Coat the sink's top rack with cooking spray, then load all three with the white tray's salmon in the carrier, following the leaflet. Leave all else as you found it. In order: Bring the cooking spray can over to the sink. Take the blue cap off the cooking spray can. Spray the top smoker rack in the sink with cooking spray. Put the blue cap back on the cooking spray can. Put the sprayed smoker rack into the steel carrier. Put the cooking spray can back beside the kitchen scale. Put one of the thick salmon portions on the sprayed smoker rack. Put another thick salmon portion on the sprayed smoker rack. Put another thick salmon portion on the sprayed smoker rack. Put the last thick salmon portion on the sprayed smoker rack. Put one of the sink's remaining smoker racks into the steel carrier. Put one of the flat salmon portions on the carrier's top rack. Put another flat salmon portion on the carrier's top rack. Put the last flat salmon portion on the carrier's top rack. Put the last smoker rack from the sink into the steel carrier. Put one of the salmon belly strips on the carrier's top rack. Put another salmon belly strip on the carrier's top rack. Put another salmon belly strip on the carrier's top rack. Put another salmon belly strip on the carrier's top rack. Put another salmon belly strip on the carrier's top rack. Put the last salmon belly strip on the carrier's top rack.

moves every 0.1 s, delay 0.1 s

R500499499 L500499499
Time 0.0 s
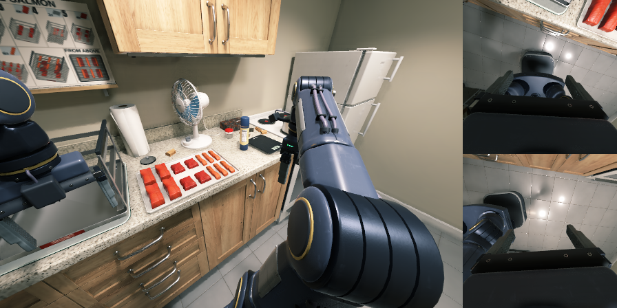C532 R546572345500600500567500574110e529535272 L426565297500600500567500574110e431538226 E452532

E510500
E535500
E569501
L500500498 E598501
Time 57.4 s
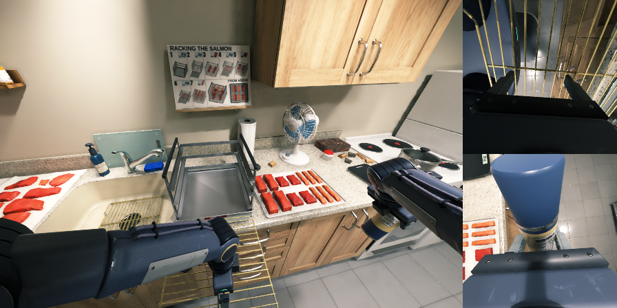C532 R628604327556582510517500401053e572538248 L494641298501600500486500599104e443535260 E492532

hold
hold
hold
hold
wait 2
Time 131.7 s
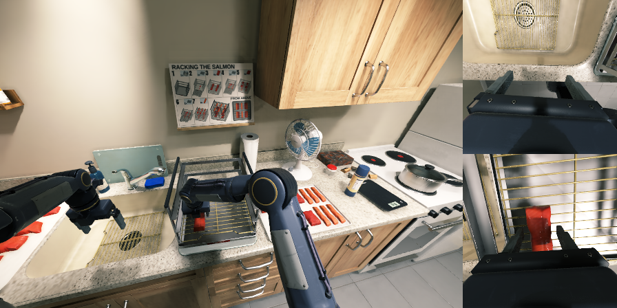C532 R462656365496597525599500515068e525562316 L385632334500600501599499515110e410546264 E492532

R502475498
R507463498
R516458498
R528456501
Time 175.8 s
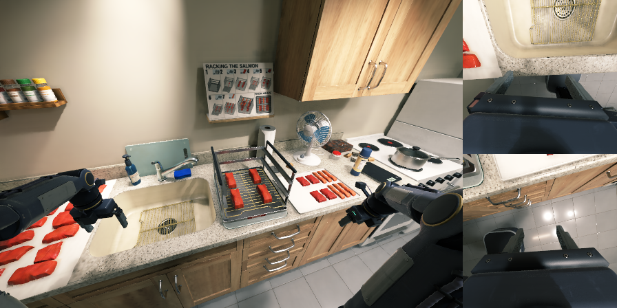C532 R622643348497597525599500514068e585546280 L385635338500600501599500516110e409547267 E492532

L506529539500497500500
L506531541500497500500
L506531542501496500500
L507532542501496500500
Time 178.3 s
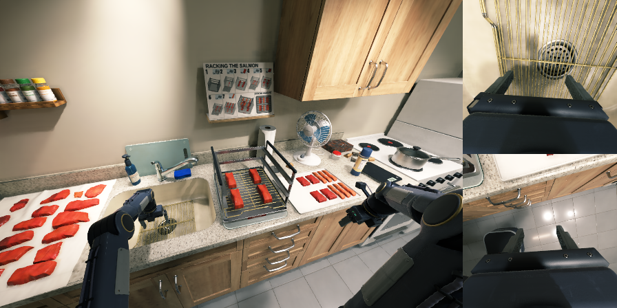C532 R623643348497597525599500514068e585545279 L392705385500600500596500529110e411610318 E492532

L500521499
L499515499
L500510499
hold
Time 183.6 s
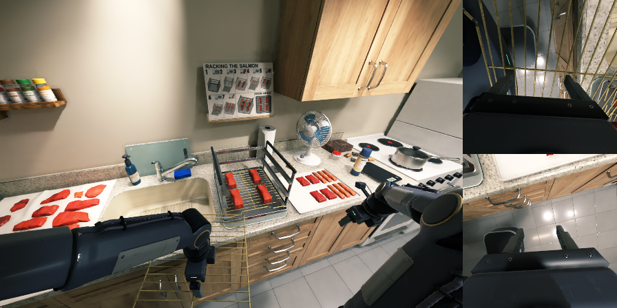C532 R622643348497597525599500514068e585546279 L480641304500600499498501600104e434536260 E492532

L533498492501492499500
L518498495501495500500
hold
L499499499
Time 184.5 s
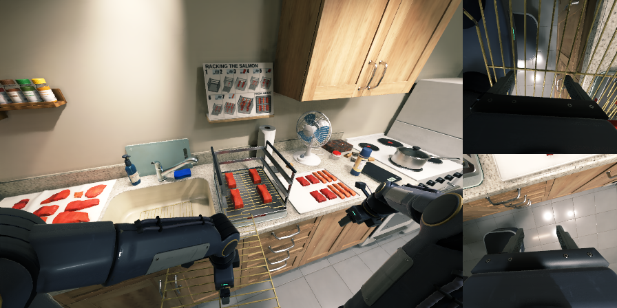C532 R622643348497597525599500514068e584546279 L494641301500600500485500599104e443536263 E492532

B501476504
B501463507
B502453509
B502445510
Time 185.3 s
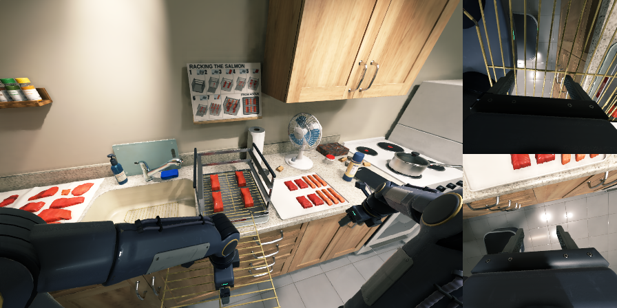C532 R622643348497597525599500514068e584546280 L494641301500600500485500599104e443536263 E492532

B502448509
B501458508
B501468506
B501481504
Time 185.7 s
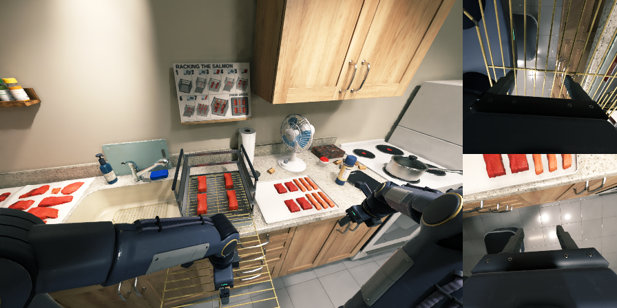C532 R622643348496597525599500514068e583545279 L494641301500600500485500599104e442536263 E492532

hold
hold
hold
hold
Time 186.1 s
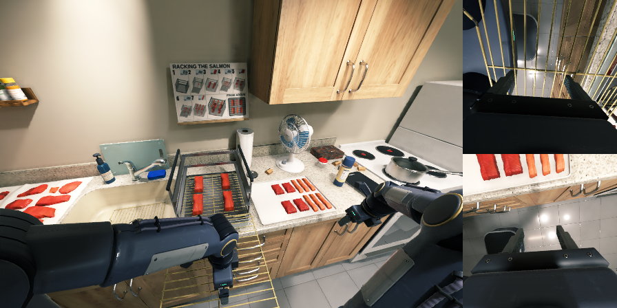C532 R622643348497597525599500514068e584545279 L494641301500600500485500599104e442536263 E492532

hold
hold
hold
hold
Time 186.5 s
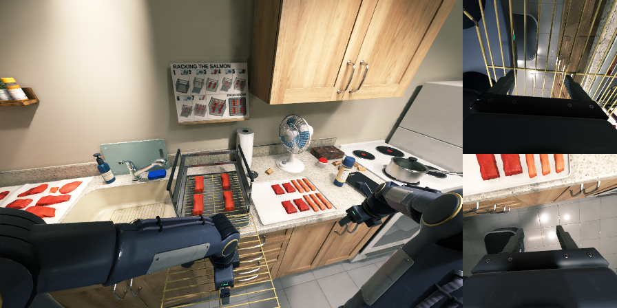C532 R622643348496597525599500514068e584546279 L494641301500600500485500599104e443536263 E492532

hold
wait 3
L499498500
L498498508
L497498516
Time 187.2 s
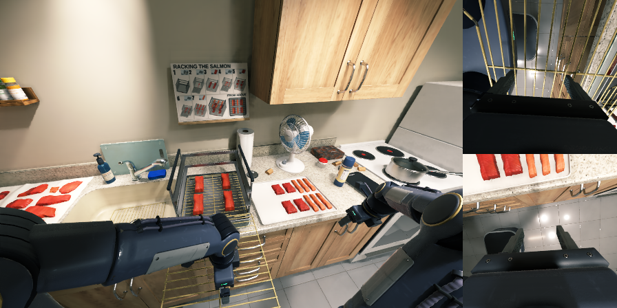C532 R622643348497597525599500514068e584546279 L494641301500600500485500599104e443536263 E492532

L497499521501500501500
L496499520
L497498518
L497498516
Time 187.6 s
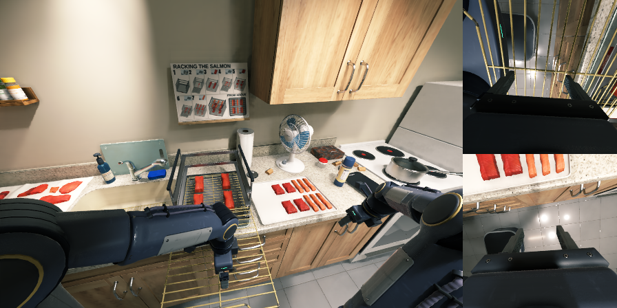C532 R622643348497597525599500514068e584546279 L493641310499600500485500599104e445537267 E492532

L497498515
L497498514
L497498513
L497499513
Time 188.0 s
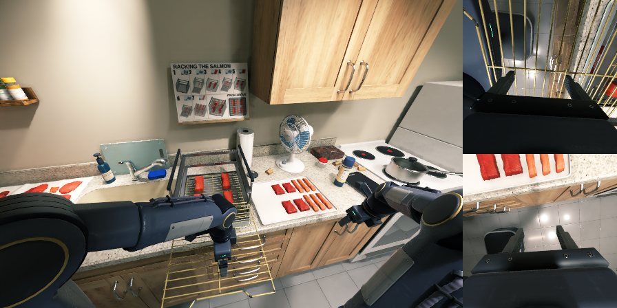C532 R622643348497597525599500514068e584546279 L492641317499600500485500599104e446538271 E492532

L498499508
hold
hold
hold
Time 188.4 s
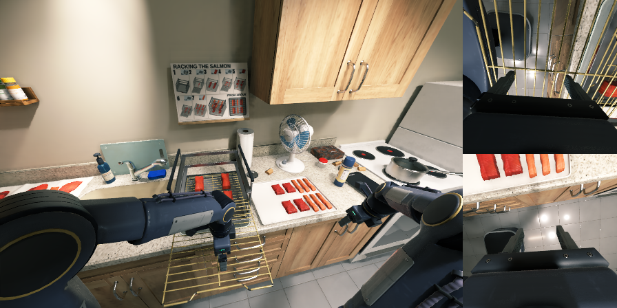C532 R622643348497597525599500514068e584546279 L492641320499600500485500599104e446539273 E492532

B504500500
L499498499 B517500500
B533500500
B543500500
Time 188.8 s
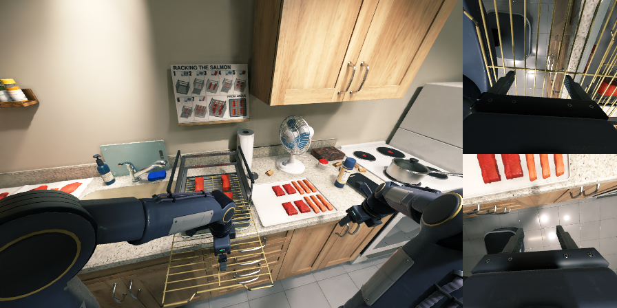C532 R622643349496597526599500514068e584546279 L492641321499600501485499599104e446539273 E492532

B545500500
B537500499
B524500499
hold
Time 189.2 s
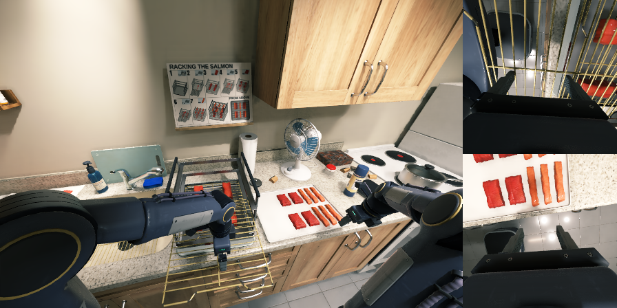C532 R622643348497597525599500514068e585546277 L492641319499600500485500599104e447539270 E492532

hold
hold
hold
hold
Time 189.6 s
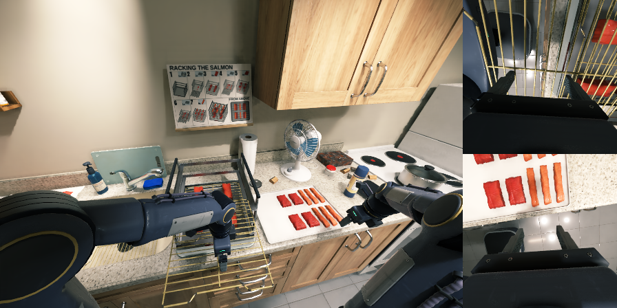C532 R622643348497597526599500514068e584545280 L492641320499600500485499599104e446539273 E492532

hold
hold
hold
hold
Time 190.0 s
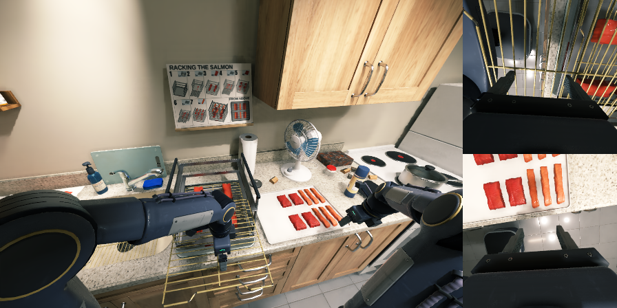C532 R622643348497597525599500514068e584546279 L492641320499600500485500599104e446539273 E492532

hold
L497498510
L495498521
L494499529
L494499533
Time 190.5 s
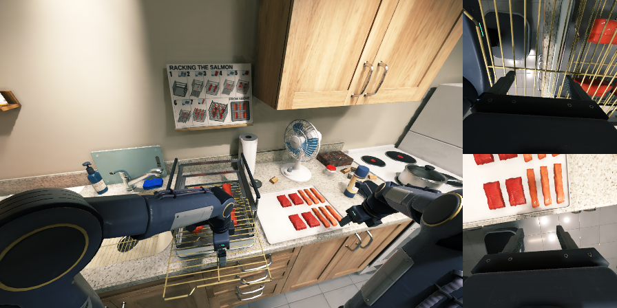C532 R622643348497597525599500514068e584546279 L491641325500600500485500599104e447540275 E492532

L494498537
L493498541
L493498542
L493498542
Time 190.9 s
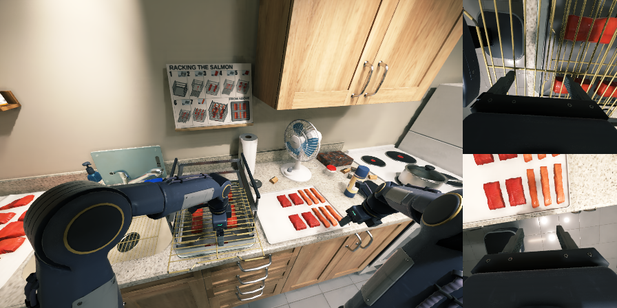C532 R622643348497597525599500514068e584546279 L488641341499600500485500599104e449545285 E492532

L493498542
L493499541
L494499536
L495498528
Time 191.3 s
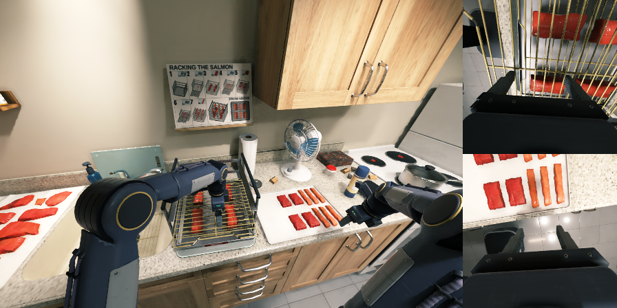C532 R622643348497597525599500514068e584545279 L485641360499600500485500599104e452552296 E492532

L496498520
L497498515
L498501511
L498503507
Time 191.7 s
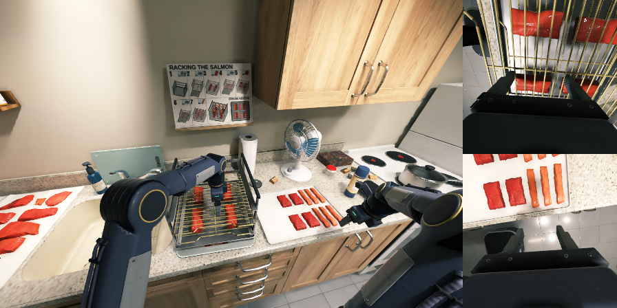C532 R622643348497597525599500514068e584545279 L484641370499600500485500599104e454558302 E492532

L499502503
L499500500501500500510
hold
L499499499
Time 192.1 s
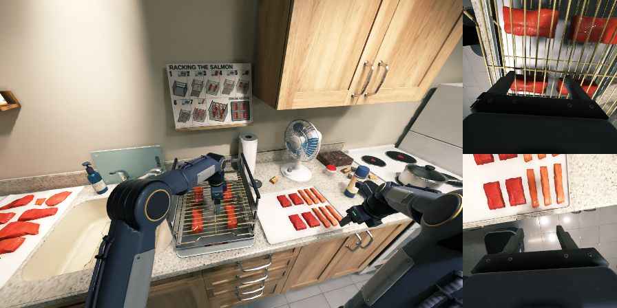C532 R622643348497597525599500514068e584545279 L484642373499600500485500599104e454560303 E492532

hold
L499498499
L499492499500500500500
L499485499
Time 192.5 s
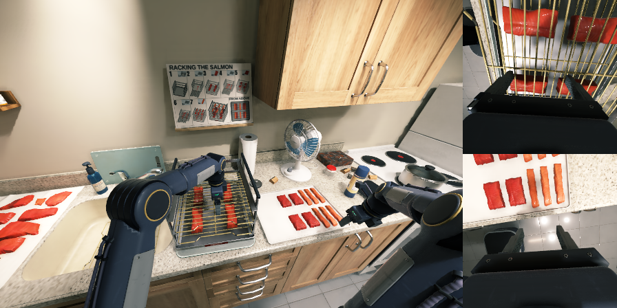C532 R622643348497597525599500514068e584545279 L484642373499600501485499599110e454560303 E492532

L499482498
L499484498
L499490499
hold
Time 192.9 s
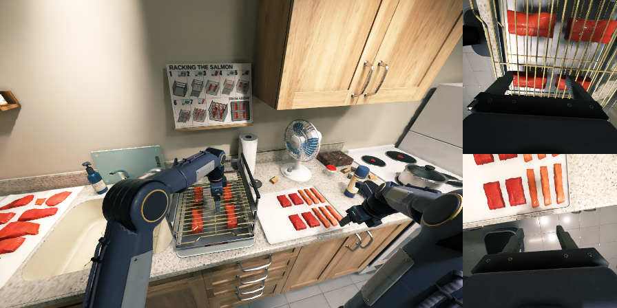C532 R622643348497597525599500514068e584545279 L484635373499600500485499599110e454558302 E492532

hold
hold
L499499498
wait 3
R499499499500500500496 L493483498
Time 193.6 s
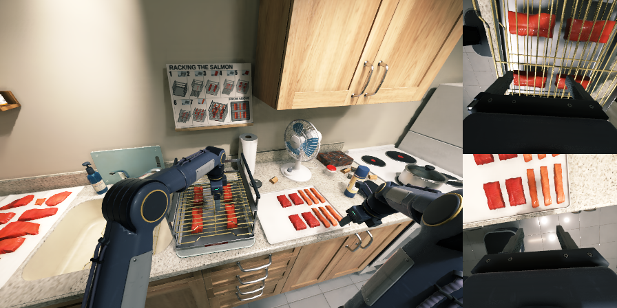C532 R622643348497597525599500514068e584545279 L484635373499600500485500599110e454558302 E492532

L488465497e490493493
L484451496
L481447495
L477447495500503500500
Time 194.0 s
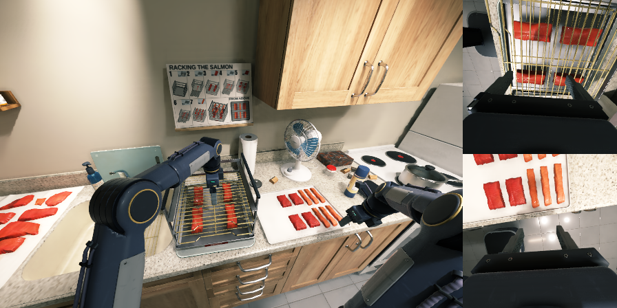C532 R622643348496597525599500514064e584545279 L479622372499600501485499599110e451555299 E492532

L471450494500506500500
L460459491500512500500
R497499500 L451472488500518500500
R484502506498499499500 L447484488500522500500
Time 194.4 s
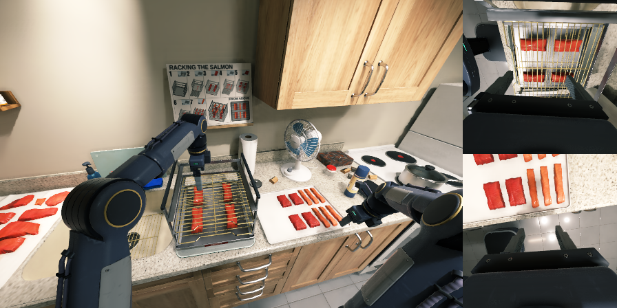C532 R622643348496597525599500514064e584546279 L467601369500600501495499600110e445551294 E492532

R470505514495499499500 L446493488499523501500
R458508522492498499500 L447498488499523501500
R450510527491498499500 L447499488500524500500
R445510528491498498500 L447499487500525500500
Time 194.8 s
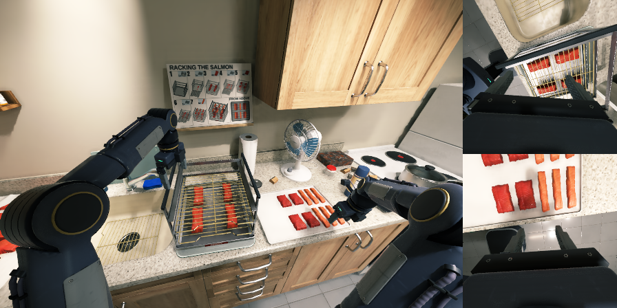C532 R611646354497598518599500516064e583546284 L444596365499600500529500596110e433548287 E492532

R446509526491498498500 L448500486500525500500
R453510523491498498500 L451506485500524500500
R463512519493498499500 L454512483500524500500
R476515511496499500500 L459521479500524500500
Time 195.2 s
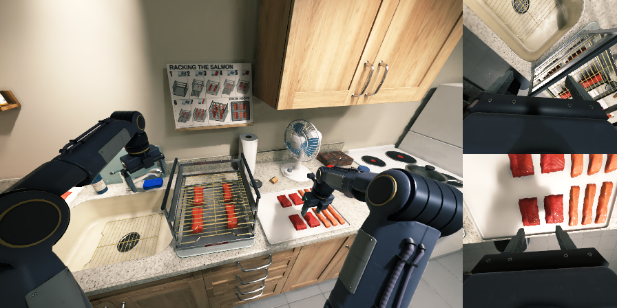C532 R589650366500600504598499519064e577550298 L422598359500600501562499578110e423546280 E492532

R488518505 L462529476500524501500
R497519501 L469535474500523501500
R500520499 L471541472500523500500
R500511499500499500500 L473543472500523500500
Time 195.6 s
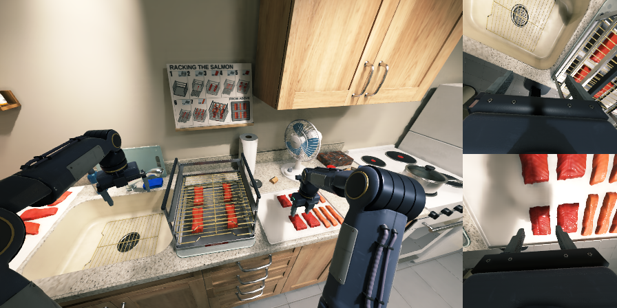C532 R582658370500600500598500519064e575555306 L405610349500600501586500551110e416545271 E492532

L475542473500522500500
R500499499 L479535477499518501500
L483526482500514501500
L491514489500508500500
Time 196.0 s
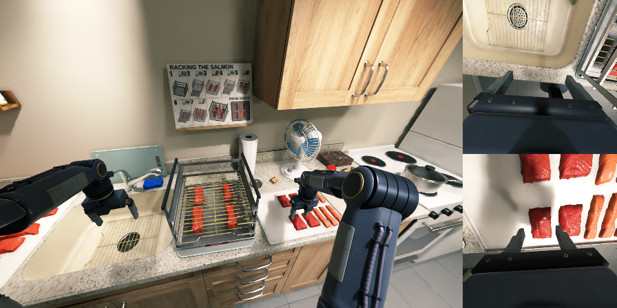C532 R582661370500600500598500520064e575556307 L394628338500600500598500521110e411545266 E492532

hold
hold
hold
hold
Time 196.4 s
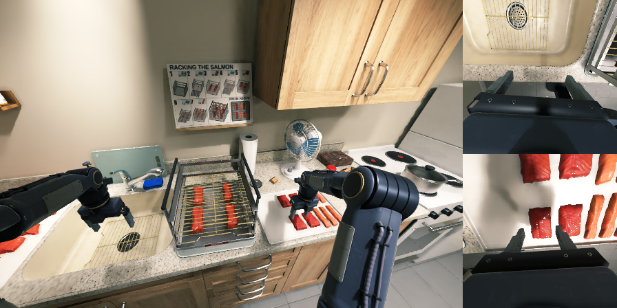C532 R582661370500600500598500520064e575556307 L392632336500600500599500514110e410545265 E492532

hold
L500500500
L501500500
hold
hold
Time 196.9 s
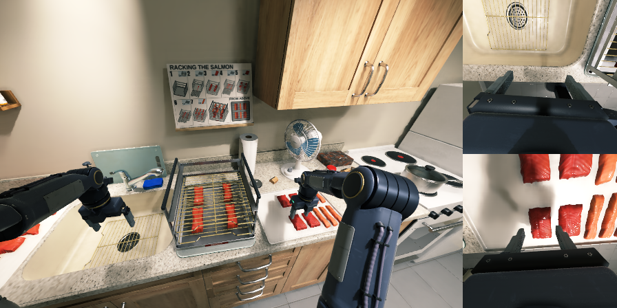C532 R582661370500600500598500520064e575556307 L392632336500600500599500514110e410545265 E492532

hold
R501509499500499500500
R501518498500497500500
R501520498
R501517499
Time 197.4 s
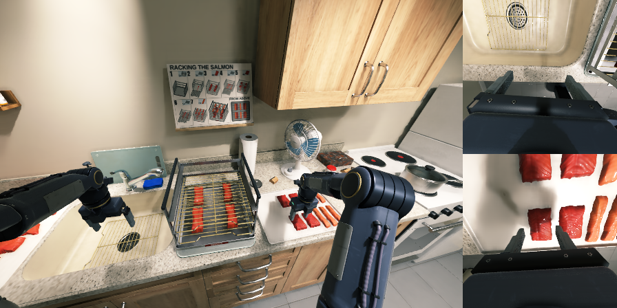C532 R582665369500600500597500522064e575557309 L392632336500600500599500514110e410545265 E492532

R500514499
R500512499
R500507499
hold
